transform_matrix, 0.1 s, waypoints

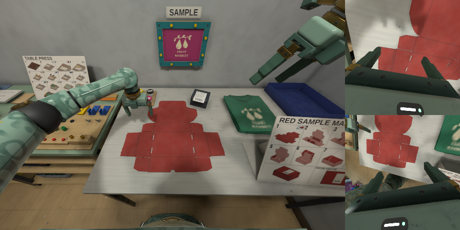R 425 -258 1220, 21 29 -93, 39 -90 -19, 110. L 578 174 926, 0 -4 -100, 0 -100 4, 110. Base. Head 0 47. Camera 146 0 1375, 68 0 -73, 0 -100 0
right matrix: 0.898 0.386 0.211 0.425 0.320 -0.902 0.290 -0.258 0.302 -0.193 -0.934 1.220; gripper: 0.110
left matrix: 1.000 -0.001 0.000 0.578 -0.001 -0.999 -0.041 0.174 0.000 0.041 -0.999 0.926; gripper: 0.110
base: 0.000 0.000 0.000
head: -0.002 0.816

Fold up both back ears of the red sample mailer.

right matrix: 0.968 0.225 0.114 0.444 0.200 -0.960 0.197 -0.204 0.154 -0.168 -0.974 1.172
left matrix: 1.000 -0.004 0.003 0.578 -0.004 -0.999 -0.043 0.173 0.003 0.043 -0.999 0.927
head: -0.015 0.808
